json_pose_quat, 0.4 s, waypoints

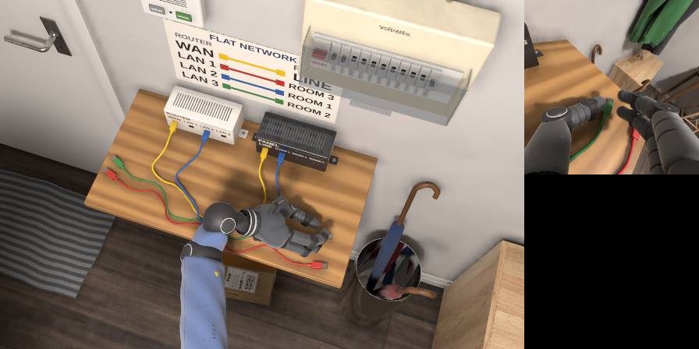R 497 -890 53, 9 -83 -56, -90 -31 31, 18, tips 0 -21 176, 15 19 178, -15 20 178. Base. Camera 34 -766 1432, 40 0 -91, 0 -100 0
{"arm": {"position": [0.497, -0.890, 0.053], "rotation": [0.376, 0.757, -0.452, 0.285], "gripper": 0.018, "thumb": [0.000, -0.021, 0.176], "index": [0.015, 0.019, 0.178], "middle": [-0.015, 0.020, 0.178]}, "base": [0.000, 0.000, 0.000]}

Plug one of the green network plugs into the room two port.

{"arm": {"position": [0.497, -0.897, 0.022], "rotation": [0.414, 0.740, -0.448, 0.283], "gripper": 0.017, "thumb": [0.000, -0.020, 0.176], "index": [0.015, 0.018, 0.178]}}
